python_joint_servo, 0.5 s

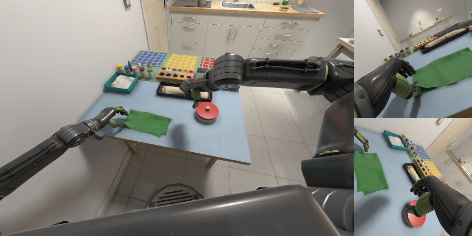R joints 101 50 -92 128 63 -73 68, 441 -119 169, 4 2 -100, 96 27 5, 38, tips 15 20 124, 21 74 126, 4 73 125, -12 74 121, -28 76 109. L joints 24 65 -44 113 43 -19 36, 497 208 31, 33 -40 -85, -84 29 -46, 40, tips 15 -19 124, 21 -74 125, 4 -74 125, -12 -75 122, -28 -77 109. Torso joints 335. Base. Camera 96 -10 516, 60 -9 -79, -14 -99 0
right.servo_j([1.759, 0.870, -1.608, 2.238, 1.101, -1.272, 1.185])
right.gripper.move(0.038)
right.move_thumb(0.015, 0.020, 0.124)
right.move_index(0.021, 0.074, 0.126)
right.move_middle(0.004, 0.073, 0.125)
right.move_ring(-0.012, 0.074, 0.121)
right.move_little(-0.028, 0.076, 0.109)
left.servo_j([0.427, 1.132, -0.772, 1.980, 0.750, -0.331, 0.628])
left.gripper.move(0.040)
left.move_thumb(0.015, -0.019, 0.124)
left.move_index(0.021, -0.074, 0.125)
left.move_middle(0.004, -0.074, 0.125)
left.move_ring(-0.012, -0.075, 0.122)
left.move_little(-0.028, -0.077, 0.109)
torso.move(0.335)
base.move(0.000, 0.000, 0.000)

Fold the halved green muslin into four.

right.gripper.move(0.039)
right.move_thumb(0.015, 0.019, 0.125)
right.move_little(-0.028, 0.075, 0.109)
left.servo_j([0.537, 1.221, -0.884, 2.006, 0.941, -0.340, 0.522])
left.move_middle(0.004, -0.075, 0.126)
left.move_ring(-0.012, -0.075, 0.121)
